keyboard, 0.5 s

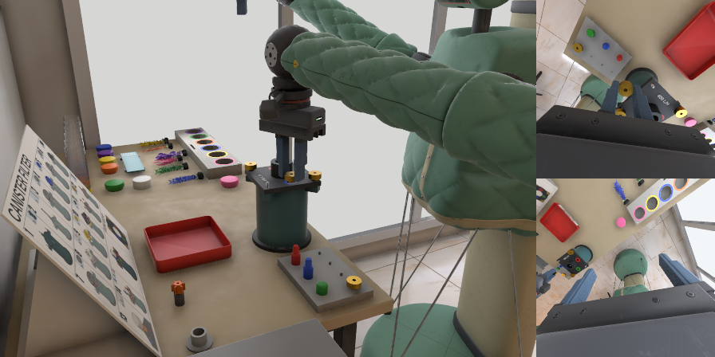R -63 22 1178, 0 100 0, -2 0 100, 110. L 40 290 763, 1 100 0, -77 1 64, 24. Base. Camera 481, 0 37 93, 100 1 0

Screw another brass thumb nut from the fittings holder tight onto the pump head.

R> w1 L> a39 r15 w31 q36 x10
